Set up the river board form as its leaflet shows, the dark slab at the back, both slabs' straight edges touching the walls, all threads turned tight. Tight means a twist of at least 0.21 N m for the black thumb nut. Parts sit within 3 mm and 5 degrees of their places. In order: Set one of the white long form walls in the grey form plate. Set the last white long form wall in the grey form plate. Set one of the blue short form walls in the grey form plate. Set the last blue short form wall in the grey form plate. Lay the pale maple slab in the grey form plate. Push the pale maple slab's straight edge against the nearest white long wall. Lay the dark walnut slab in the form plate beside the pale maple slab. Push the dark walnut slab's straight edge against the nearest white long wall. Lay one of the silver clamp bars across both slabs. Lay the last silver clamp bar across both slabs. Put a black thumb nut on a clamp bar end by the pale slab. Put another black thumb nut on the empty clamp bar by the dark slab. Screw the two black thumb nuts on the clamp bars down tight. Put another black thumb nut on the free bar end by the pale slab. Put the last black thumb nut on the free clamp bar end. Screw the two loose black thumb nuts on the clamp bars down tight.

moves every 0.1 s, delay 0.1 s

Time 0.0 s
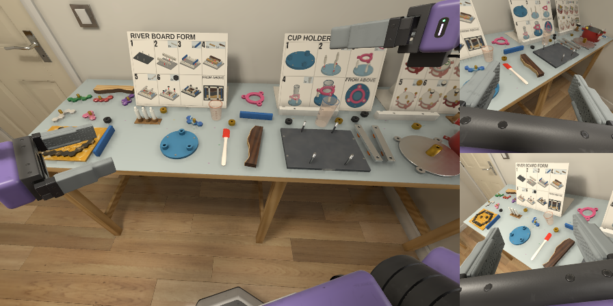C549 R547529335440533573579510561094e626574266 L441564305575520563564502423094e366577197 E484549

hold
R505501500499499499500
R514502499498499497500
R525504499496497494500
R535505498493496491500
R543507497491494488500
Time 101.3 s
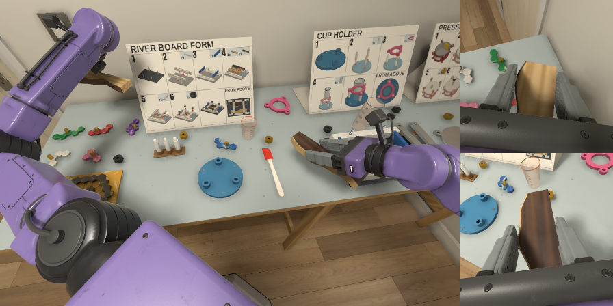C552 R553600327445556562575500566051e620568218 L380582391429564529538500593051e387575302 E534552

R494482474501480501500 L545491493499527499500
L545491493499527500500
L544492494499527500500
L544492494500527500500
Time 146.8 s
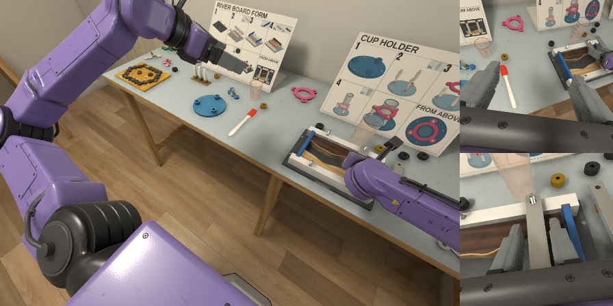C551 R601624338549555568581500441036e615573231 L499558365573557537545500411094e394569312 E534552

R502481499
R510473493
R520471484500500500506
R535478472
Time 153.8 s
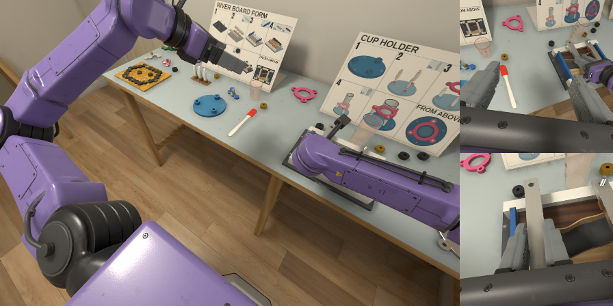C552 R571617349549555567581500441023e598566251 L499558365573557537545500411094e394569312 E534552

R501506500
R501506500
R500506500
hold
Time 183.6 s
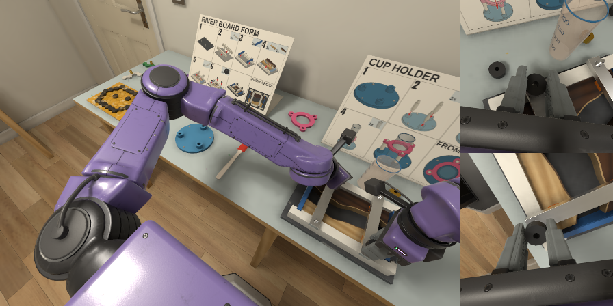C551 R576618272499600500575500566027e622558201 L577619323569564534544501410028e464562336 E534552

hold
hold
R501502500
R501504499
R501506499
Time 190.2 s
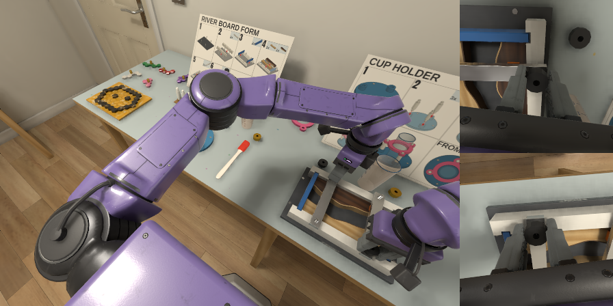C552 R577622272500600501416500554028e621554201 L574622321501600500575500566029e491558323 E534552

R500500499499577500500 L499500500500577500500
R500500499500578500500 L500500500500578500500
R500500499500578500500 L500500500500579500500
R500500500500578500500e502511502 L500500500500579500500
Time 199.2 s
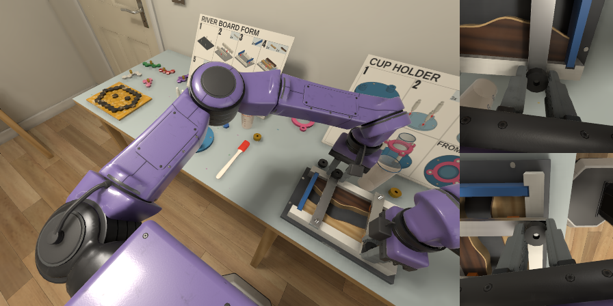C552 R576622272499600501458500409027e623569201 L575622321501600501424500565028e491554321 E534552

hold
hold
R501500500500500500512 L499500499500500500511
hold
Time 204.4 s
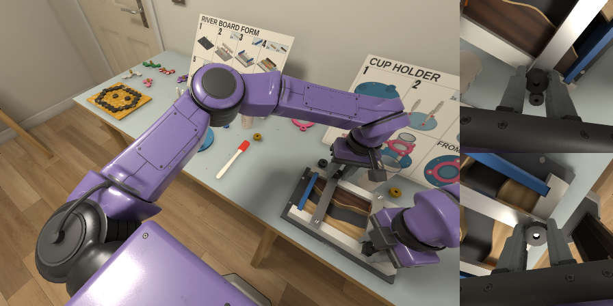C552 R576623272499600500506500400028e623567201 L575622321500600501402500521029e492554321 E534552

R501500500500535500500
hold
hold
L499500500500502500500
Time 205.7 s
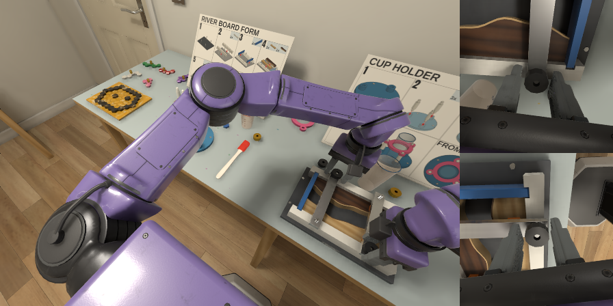C551 R577623272499600501457500410038e623569201 L575623322500600501424500565039e491554322 E534552

R500500499500436500500 L499500500500437500500
R500500499500426500500 L500500500500427500500
R500499500500422500500 L500500500500423500500
R500499500500421500500 L500500500500421500500
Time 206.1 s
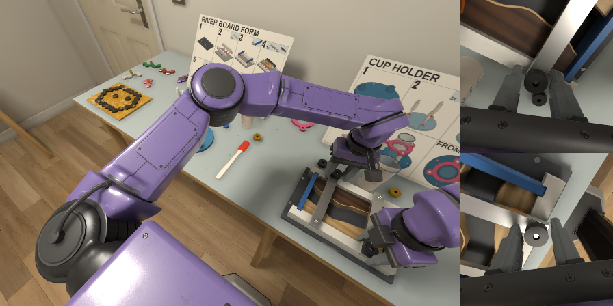C551 R577623272499600500508500400038e623568201 L574623321500600501402500519039e491555322 E534552

R500499500500421500500 L500500500500420500500
R500500500500421500500 L500500500500420500500
R500500500500421500500e499493501 L500500500500420500500
R500500500501420500500 L500500500500421500500e499500500
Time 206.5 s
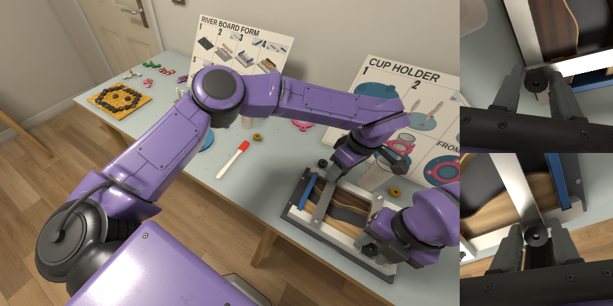C551 R577623272499600499577500437038e623564202 L574623321499600500418499442039e492555322 E534552

R500500500501420500500 L500500500500421500500
R500500500500420500500 L500500500500421500500
R500500500500420500500 L500500500500420500500
R500499500500421500500 L500500500500420500500
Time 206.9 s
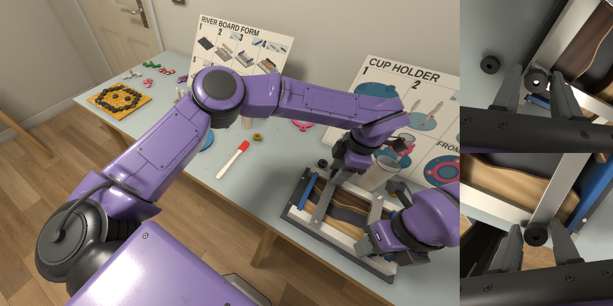C551 R577623272500600499600500503038e623562202 L574623321499600500476499403039e492556322 E534552

R500499500500421500500 L500500500500420500500
R500500500500421500500 L500500500501421500500
R500500500500420500500e499493499 L499500500501421500500
R500500500500424500500 L499500500501424500500
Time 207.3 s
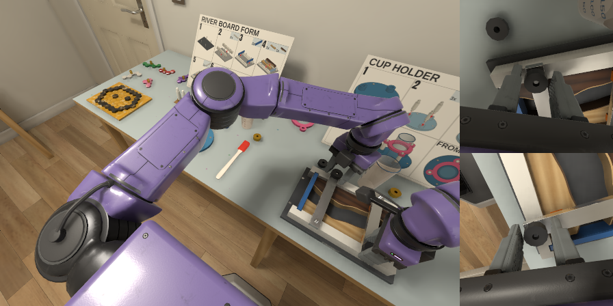C551 R577623272500600500559500581038e622559202 L575623321500600499562499422039e492557322 E534552

R500500500500443500500 L500500499500443500500
R500500500500465500500 L500500499500465500500
hold
R500500500500494500461 L500500500500494500461
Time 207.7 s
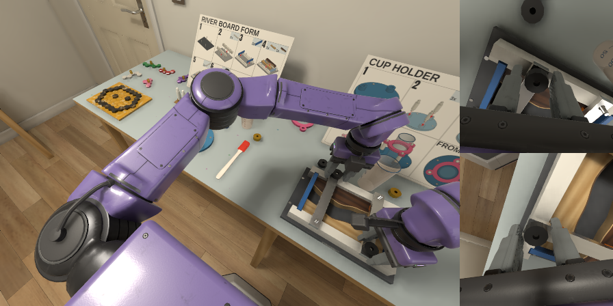C551 R577623272501600500497500600038e622557202 L574623321500600499597500476039e491557323 E534552

hold
hold
hold
R499500500500504500500 L500500500500504500500
R499500500500523500500 L500500500500523500500
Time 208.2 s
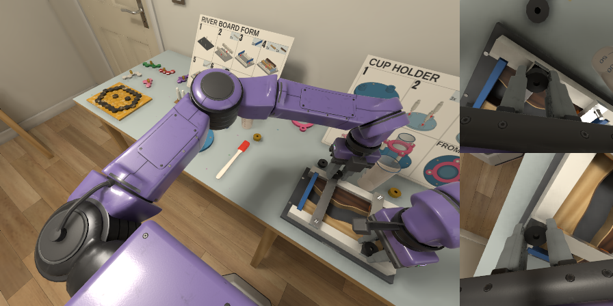C551 R577623272501600500492500600028e622557202 L574623321500600499598500481028e491557323 E534552

R499500500500545500500 L500500500500545500500
R499500500500564500500 L500500500500564500500
R499500500500574500500 L500500500500574500500
R499500500500578500500e502511501 L500500500500578500500
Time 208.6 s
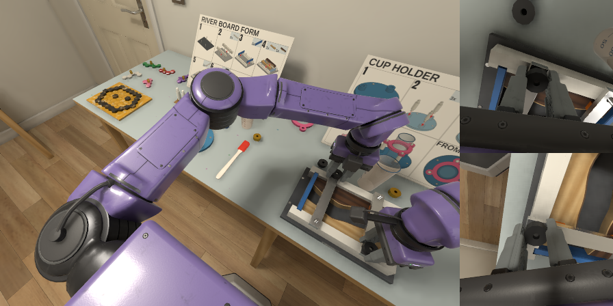C551 R577623272501600500524500597028e622558202 L574623321500600499587500451028e491557323 E534552

R499500500500579500500 L500500500500579500500
R499500500500580500500 L500500500500579500500
R500500501500580500500 L500500500500580500500
R500500501500581500500 L500500500500580500500
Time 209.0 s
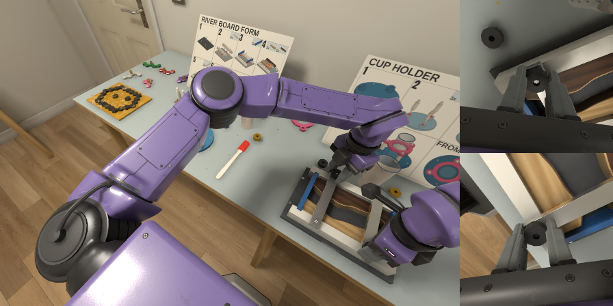C551 R577623271500600499586500551028e622560202 L574623321499600500525500403028e491556322 E534552

R500500501500581500500 L500500500500580500500
R500500501500581500500 L500500500500580500500
R500500501500580500500e502511499 L500500499500579500500
R500500501500580500500 L500500499500579500500
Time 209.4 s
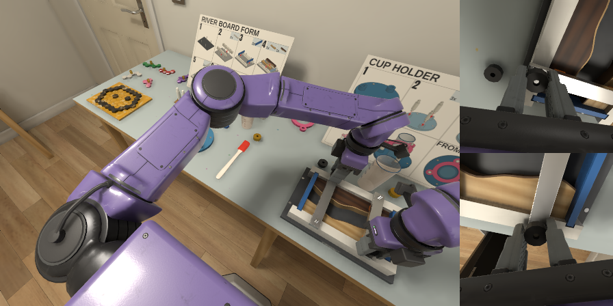C551 R577623271500600499596500472028e623563202 L574623322499600500447500415028e492555322 E534552

R501500501500580500500 L500500499500579500500
R501500501501581500500 L500500499500580500500
R501500501500581500500 L500500499500580500500
R501500501500581500500e501513500 L500500499500580500500
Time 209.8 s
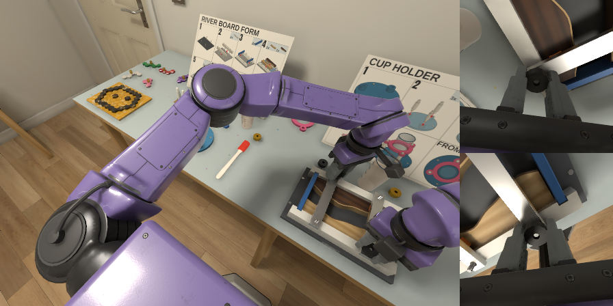C552 R576623271499600500546500411028e623566202 L574623322500600500402500480028e492555321 E534552

R501500500500577499500 L500500499500576500500
R501500500500558499500 L500500499500557500500
L499500499500535500500
hold
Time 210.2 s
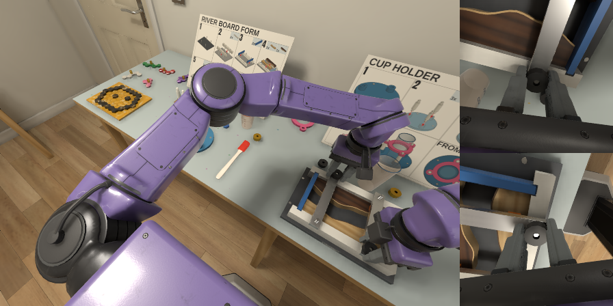C552 R576623272499600500471500404028e623569202 L575623321500600501416500554028e492554321 E534552

R501500500500507500500
hold
hold
hold
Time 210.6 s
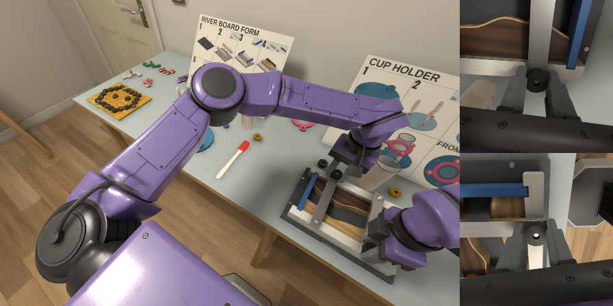C552 R576623272499600500457500410028e623570202 L575623321500600501424500566028e492554321 E534552

R501500500500500500511 L499500499500500500511
hold
hold
hold
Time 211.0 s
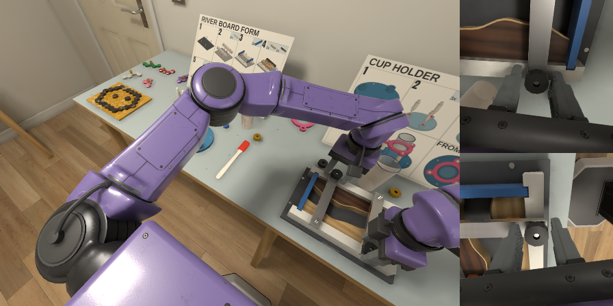C551 R577623272499600500457500410039e623570202 L574623321500600501425500566039e492554321 E534552

R500500500500496500500 L500499501500496500500
R500499500500477500500 L500500501500477500500
R500499500500455500500 L500500500500455500500
R500499499500436500500 L500500500500436500500
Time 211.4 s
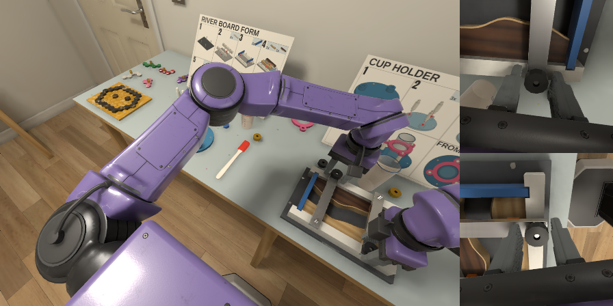C551 R577623272499600500461500408039e623569202 L574623321500600501422500562039e491554322 E534552

R500500499500427500500 L500500500500426500500
R500500500501423500500 L500500500500422500500
R499500500500421500500e500493500 L500500500500421500500
R500500500500421500500 L499500499500421500500
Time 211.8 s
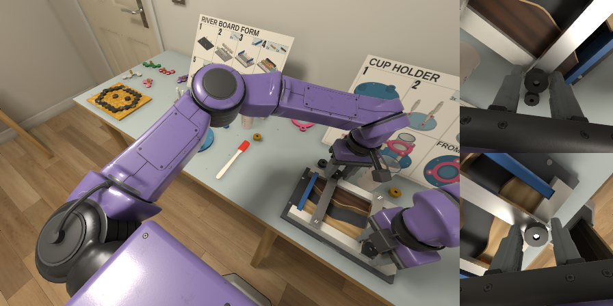C551 R577623272499600500527500404039e623566202 L574623322499600501400499499039e492555321 E534552

R500500500500420500500 L499500500500421500500
R500500500500421500500 L499500500500420500500
R500500500500420500500 L500500500500420500500
R500500500500420500500 L500500500500420499500
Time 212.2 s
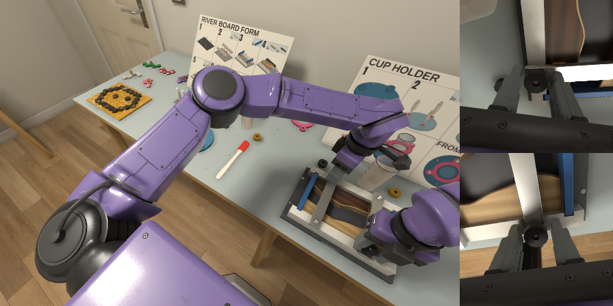C551 R577623272499600499589500454039e623564202 L574623321499600500432499427039e492556322 E534552

R500499500500420500500 L500500500500421499500
R500500500500421500500 L500499500500421500500
R500500500500421500500e499493499 L500499500500421500500
R500500500500421500500 L500500499500420500500e500500500
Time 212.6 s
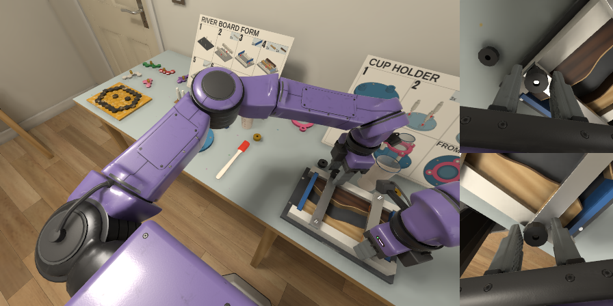C551 R577623272500600499594500533039e622561202 L574623321500600499506499400039e491557322 E534552

R500500500500420500500 L500500499500420500500
R500499500500420500500 L500500499500420500500
R500500500500424500500 L500500500500424500500
R500499500500443500500 L500500500500443500500
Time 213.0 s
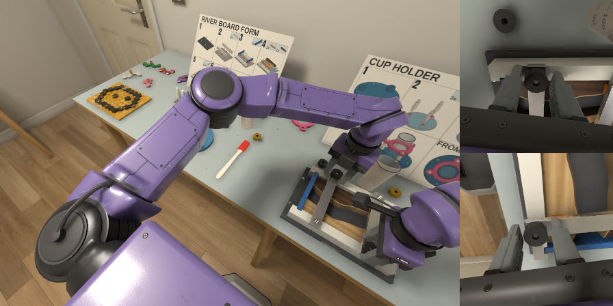C551 R577623272501600500541500591039e622558202 L574623321500600499577499436039e491556323 E534552

hold
L500500500500484500500
R499500500499494500461 L500500500500494500461
hold
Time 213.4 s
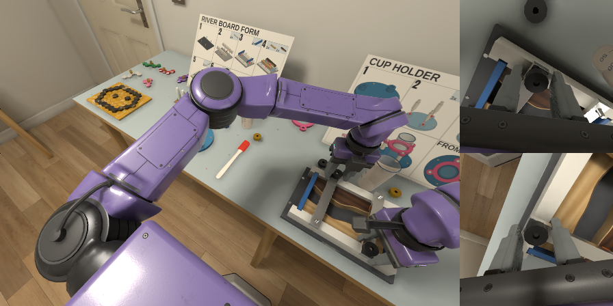C551 R577623272501600500494500600039e621556202 L574623321501600499598499480039e491557323 E534552

hold
R500500500500500500500
R500500500500504500500 L500500500500504500500
R500500500500522500500 L500500500500522500500
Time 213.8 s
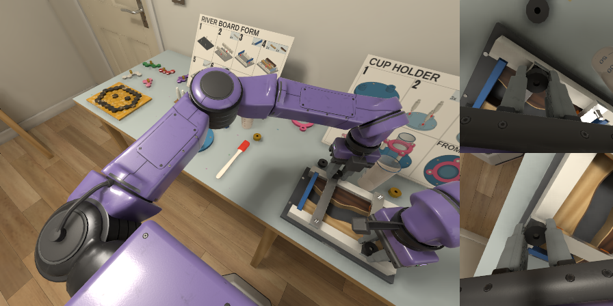C551 R577623272501600500492500600027e621556202 L574623321501600499598499481028e491557323 E534552

R500500500500544500500 L500500500500544500500
R500500500500562500500 L500500500500562500500
R500500500500572500500e502510501 L500500500500572500500
R500500500500576500500 L500500500500576500500
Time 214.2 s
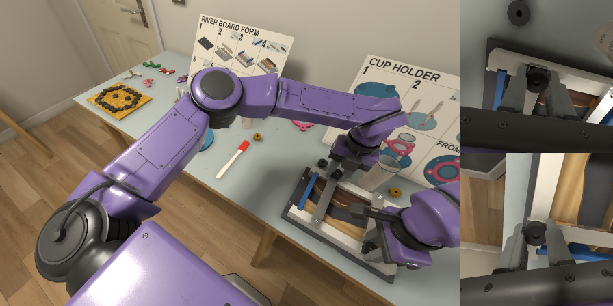C551 R577623272501600499532500595027e622557202 L574623321500600499582499443028e491557323 E534552

R500500500500577500500 L500500500500577500500
R500500500500578500500 L500500500501578500500
R500500500500578500500 L500500500501578500500
R500500501500578500500 L500500500501578500500
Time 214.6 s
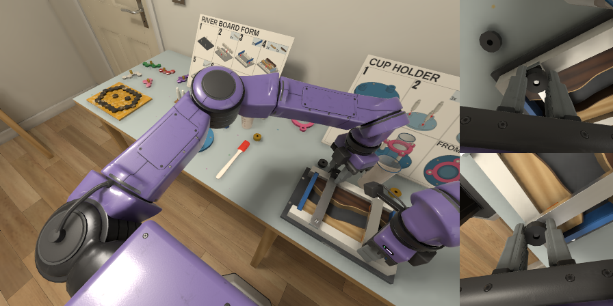C551 R577623271500600499590500544027e622560202 L574623321500600499518499402028e492556322 E534552

R500500501500578500500e502512500 L500500500500578500500
R500500501500578500500 L500500500500578500500
R500500501500578500500 L500500500500578500500
R500500501500578500500 L500500500500578500500
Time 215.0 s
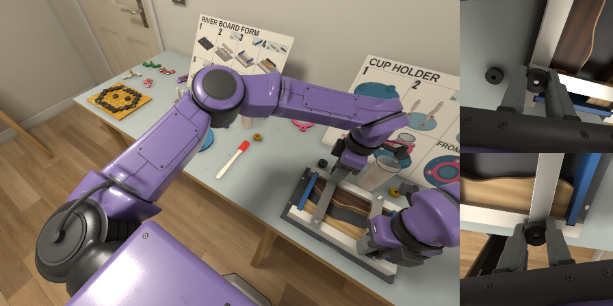C551 R577623271499600499594500466027e623563202 L574623322499600500442500418028e492555322 E534552

R500500501500578499500 L500500499500578500500
R501500501500578499500 L500500499500578500500
R501500501500574499500 L500500499500574500500
R501500500500556499500 L500500499500556500500
